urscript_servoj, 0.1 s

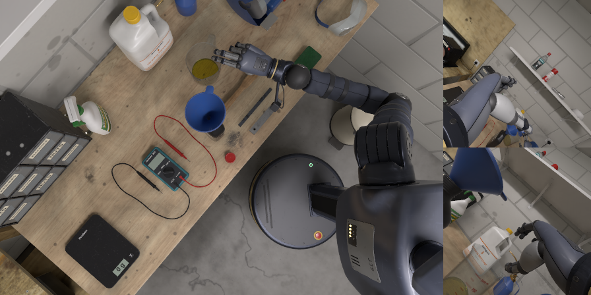R joints -38 20 40 123 6 -7 16, 388 -537 228, 70 -45 -54, 60 -3 80, 68, tips 15 5 125, 23 88 126, 6 88 125, -10 40 66, -21 39 59. L joints 88 51 -28 137 -105 63 -50, 359 53 690, 6 -99 -8, -100 -6 -7, 96, tips 15 12 123, 21 -106 124, 4 -106 125, -13 -107 122, -28 -104 102. Torso joints 874. Camera 436 -205 1198, -2 -7 -100, -100 8 1
servoj([-0.6589, 0.3431, 0.6897, 2.1505, 0.0983, -0.1262, 0.2875]) # right
rq_move(75) # right
set_thumb([0.015, 0.005, 0.125]) # right
set_index([0.023, 0.088, 0.126]) # right
set_middle([0.006, 0.088, 0.125]) # right
set_ring([-0.010, 0.040, 0.066]) # right
set_little([-0.021, 0.039, 0.059]) # right
servoj([1.5292, 0.8847, -0.4948, 2.3903, -1.8255, 1.1036, -0.8731]) # left
rq_move(0) # left
set_thumb([0.015, 0.012, 0.123]) # left
set_index([0.021, -0.106, 0.124]) # left
set_middle([0.004, -0.106, 0.125]) # left
set_ring([-0.013, -0.107, 0.122]) # left
set_little([-0.028, -0.104, 0.102]) # left
set_torso([0.874])

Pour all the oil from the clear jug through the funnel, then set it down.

servoj([-0.5833, 0.3218, 0.7094, 2.1555, 0.1380, -0.2718, 0.3346]) # right
set_ring([-0.010, 0.041, 0.066]) # right
servoj([1.5281, 0.8857, -0.4940, 2.3903, -1.8247, 1.1026, -0.8740]) # left
